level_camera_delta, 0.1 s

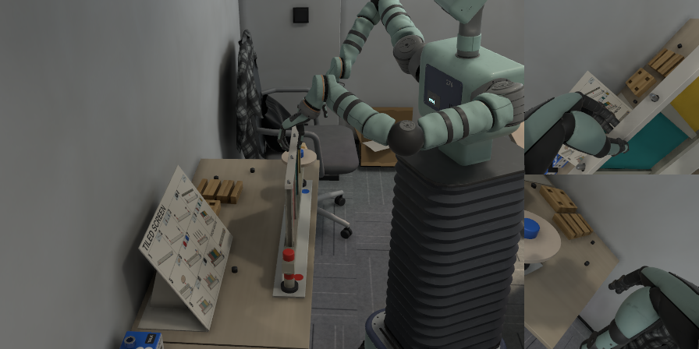R 150 945 2101, 0 100 0, -100 0 7, 77, tips 13 -5 104, 20 82 106, 5 86 105. L 57 827 1625, 5 100 -3, 100 -5 -6, 19, tips 12 -25 106, 18 -56 105, 4 -57 107. Base. Camera 1146, -2 49 87, 100 4 0

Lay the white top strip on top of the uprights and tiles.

R500500500500500500480t500512500i500494499m500488500 L500500500500500500501t500499500i500499500m500498500 B500500500
